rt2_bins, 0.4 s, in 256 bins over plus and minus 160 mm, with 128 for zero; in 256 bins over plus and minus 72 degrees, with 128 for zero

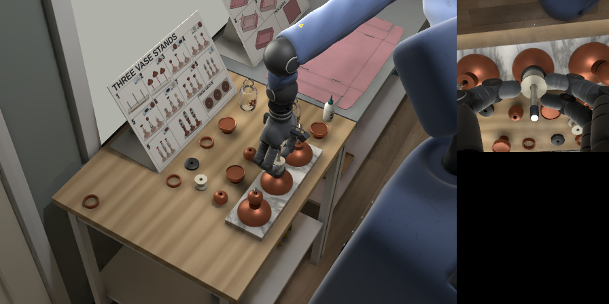R 574 -193 109, -3 0 -100, -14 99 0, 29, tips 0 -27 159, 15 25 160, -15 22 160. Base. Camera -178 660 1399, 50 -45 -74, -66 -75 1

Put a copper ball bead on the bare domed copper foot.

0 161 123 128 128 127 111 177 128 121 128 128 135 128 128 137 128 128 128 128
